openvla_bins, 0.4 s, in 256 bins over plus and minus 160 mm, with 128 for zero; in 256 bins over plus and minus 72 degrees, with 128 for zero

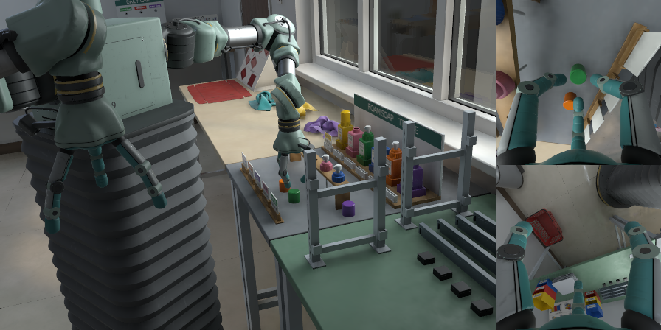R -204 49 700, 9 92 37, 65 -34 68, 142, tips 0 -82 147, 71 41 147, -71 41 147. L 126 39 1385, 9 92 37, -50 37 -79, 43, tips 0 30 147, 26 -15 147, -26 -15 147. Base. Camera 620, -9 -92 -37

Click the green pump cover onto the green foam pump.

128 128 128 128 128 128 255 128 128 128 128 128 128 128 128 128 129 134 130 128 128 127 78 128 128 128 128 128 128 128 128 128 128 128 128
